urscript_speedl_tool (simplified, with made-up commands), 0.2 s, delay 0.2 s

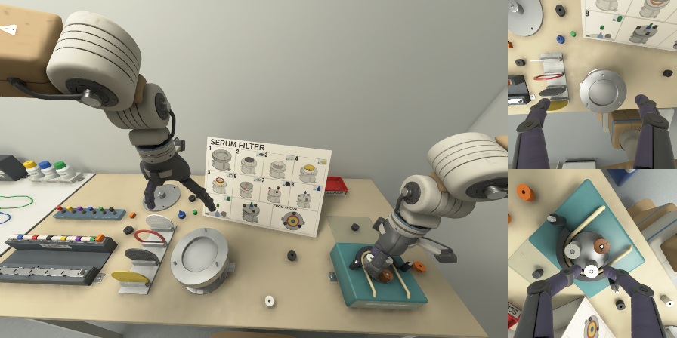R 303 451 193, 0 100 0, -69 0 -72, 33, tips 0 -25 146, 0 24 146. L -176 324 261, 0 100 0, 100 0 -4, 126, tips 0 75 146, 0 -74 147. Base. Camera 554, 0 63 78, 100 0 0

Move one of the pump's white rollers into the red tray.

right: speedl(in_tool([0.000, 0.000, 0.000, 0.00, 0.00, 0.00]), a=5)
right: rq_move(216)
right: set_thumb([0.000, 0.017, 0.000])
right: set_index([0.000, -0.012, 0.000])
left: speedl(in_tool([0.000, 0.000, 0.000, 0.00, 0.00, 0.00]), a=5)
left: rq_move(0)
left: set_thumb([0.000, 0.000, 0.000])
left: set_index([0.000, 0.000, 0.000])
set_base([0.000, 0.000, 0.00])
